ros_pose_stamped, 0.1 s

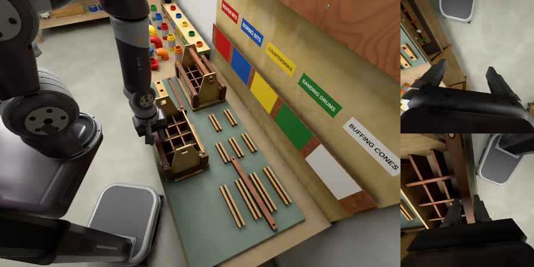R 197 -312 112, 0 0 -100, -51 86 0, 32. L 375 173 301, 0 0 -100, 0 100 0, 94. Base. Camera -134 -513 679, 55 7 -83, 13 -99 0
right_pose: {position: {x: 0.1966, y: -0.3117, z: 0.1125}, orientation: {x: -0.263, y: 0.965, z: 0.000, w: 0.000}}
right_gripper: {position: 0.0318}
left_pose: {position: {x: 0.3753, y: 0.1732, z: 0.3006}, orientation: {x: 0.000, y: -1.000, z: 0.000, w: 0.001}}
left_gripper: {position: 0.0940}
base: {forward: 0.0000, left: 0.0000, turn_left: 0.000}

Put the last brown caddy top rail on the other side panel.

right_pose: {position: {x: 0.1987, y: -0.3113, z: 0.1293}, orientation: {x: -0.263, y: 0.965, z: 0.000, w: 0.001}}
left_pose: {position: {x: 0.3752, y: 0.1732, z: 0.3006}, orientation: {x: 0.000, y: -1.000, z: 0.000, w: 0.000}}
base: {forward: 0.0001, left: -0.0001, turn_left: 0.000}
